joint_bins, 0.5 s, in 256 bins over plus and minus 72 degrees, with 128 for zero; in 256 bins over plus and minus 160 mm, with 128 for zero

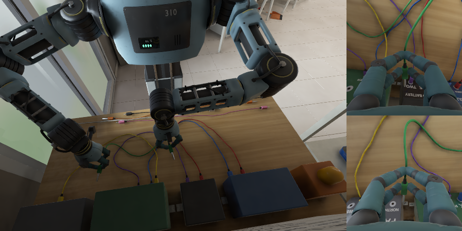R joints 65 71 -92 117 70 -71 -38, 384 -292 84, 0 0 -100, 5 100 0, 0, tips 19 -1 130, 19 8 130, -19 12 130, -19 -11 130. L joints 73 15 -93 103 73 -87 9, 362 -22 133, -1 1 -100, -17 99 1, 0, tips 19 5 132, 19 -4 132, -19 -10 130, -19 13 130. Torso joints 794. Base. Camera 635 -18 674, -59 5 -81, 13 99 -4

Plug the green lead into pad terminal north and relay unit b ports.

128 126 128 128 128 128 127 0 128 128 128 128 128 128 128 128 128 128 128 128 129 116 127 116 130 129 118 1 128 128 128 128 128 128 128 128 128 128 128 128 128 128 128 128
